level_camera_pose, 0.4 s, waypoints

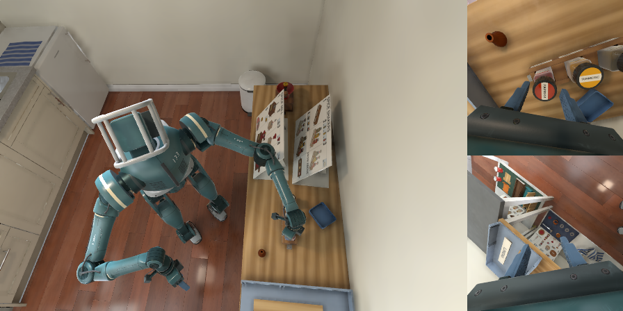R -330 1200 71, 28 90 -33, -60 44 67, 60. L 142 1257 279, 0 100 -2, 60 1 80, 60. Base. Camera 2192, -9 87 48, 100 10 0
R418800268528590467440544567060 L536814320500600498560501580060 B500500500

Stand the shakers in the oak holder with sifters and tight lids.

L528803328515598484574499567060
